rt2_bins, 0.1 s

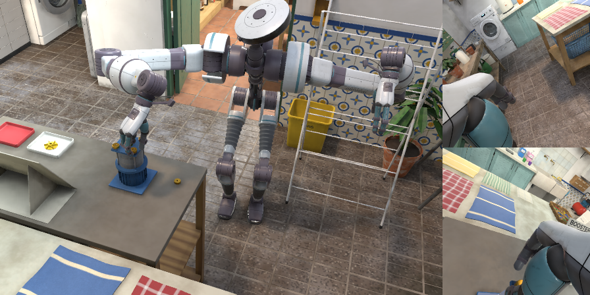R 758 -366 218, 1 0 -100, 86 -51 1, 16, tips 21 33 153, 23 85 155, 9 54 93. L 416 527 258, 0 0 -100, -100 0 0, 119, tips 21 14 152, 30 -130 154, 6 -130 154. Base. Camera 1956 128 1253, -77 -11 -63, -17 98 4

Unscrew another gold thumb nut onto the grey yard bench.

0 132 125 128 128 128 128 232 128 128 128 128 127 128 128 128 128 128 128 128 128 128 128 0 128 128 128 128 128 128 128 128 128 128 128 128
